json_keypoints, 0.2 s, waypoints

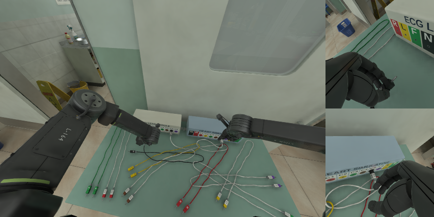R 433 -311 172, 1 30 -95, 48 -84 -26, 19, tips 12 23 104, 19 55 105, 5 55 105, -9 34 55, -18 33 50. L 473 114 55, 13 -14 -98, -30 -95 9, 8, tips 12 -28 104, 20 -49 105, 5 -49 105, -8 -35 47, -18 -35 43. Base. Camera 135 -1 694, 70 0 -71, 1 -100 0
{"right": {"points": [431.9, -347.8, 286.7, 423.7, -295.0, 177.5, 442.7, -328.0, 167.3], "thumb": [12.2, 23.0, 104.4], "index": [19.4, 54.8, 104.8], "middle": [5.0, 55.2, 105.1], "ring": [-8.6, 34.0, 55.4], "little": [-18.1, 32.6, 50.1]}, "left": {"points": [456.9, 130.5, 172.6, 468.8, 100.6, 56.1, 477.2, 127.2, 53.5], "thumb": [12.2, -28.4, 104.1], "index": [19.8, -48.9, 105.3], "middle": [4.9, -49.2, 104.8], "ring": [-8.0, -35.3, 47.4], "little": [-18.2, -34.9, 42.7]}, "base": [0.0, 0.0, 0.000]}

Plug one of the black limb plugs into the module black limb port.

{"right": {"points": [432.0, -348.0, 286.7, 423.7, -295.1, 177.5, 442.9, -328.4, 167.1], "thumb": [12.4, 23.1, 104.4], "index": [19.4, 54.7, 104.8], "middle": [5.1, 55.1, 105.1], "ring": [-8.6, 34.0, 54.8], "little": [-17.5, 32.6, 49.4]}, "left": {"points": [437.7, 109.6, 170.6, 448.1, 88.6, 52.5, 457.7, 106.1, 51.9], "thumb": [14.2, -45.5, 97.8], "index": [18.2, -39.9, 102.0], "middle": [5.0, -41.6, 101.2], "ring": [-8.1, -35.0, 47.8], "little": [-17.8, -34.4, 42.9]}, "base": [0.1, 0.0, 0.001]}
